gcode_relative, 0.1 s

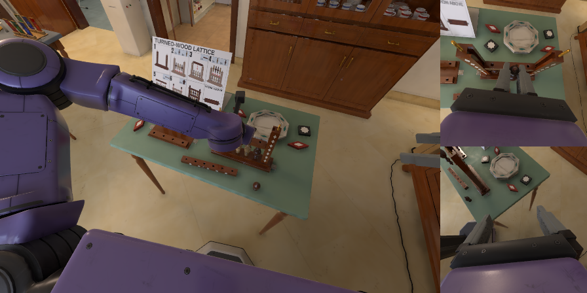R 495 -453 286, 45 54 -71, 76 -65 0, 94. L 508 13 236, 67 -20 -71, -30 -95 -1, 19. Base. Camera 120 14 696, 55 11 -83, 20 -98 0

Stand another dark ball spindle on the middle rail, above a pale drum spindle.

T2 G91 G1 X9.1 Y-3.9 Z-0.9 A0.0 B0.0 C0.0 S0.0
